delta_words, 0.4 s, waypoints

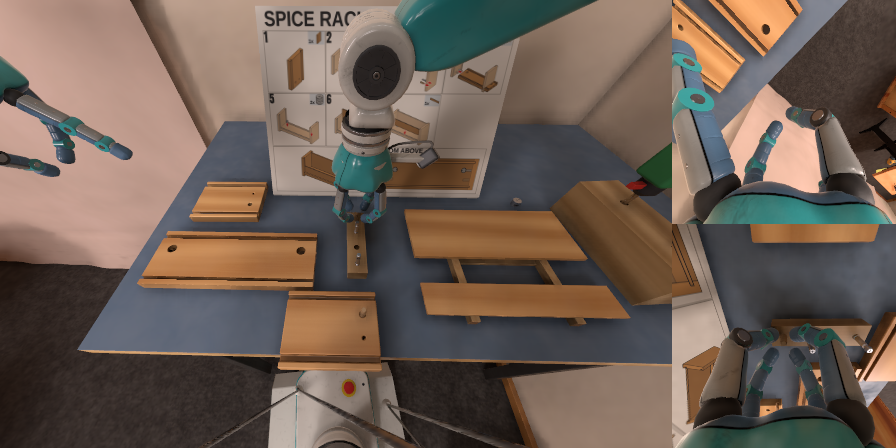R 36 287 254, 0 100 -1, -72 -1 -69, 21, tips 0 -17 123, 18 0 123, 0 18 123, -17 0 123. L -355 174 237, 0 100 0, -1 0 -100, 10, tips 0 12 124, 96 0 109, 0 -11 123, -93 0 111. Base. Head -5 52. Camera 331, 0 79 62, 100 0 0

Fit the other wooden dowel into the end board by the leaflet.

R down 11 tipaway 0t500500500i501500500m500500500r499500500 L right 0 open 1t500500500i500500500m500500500r497500497 E499500
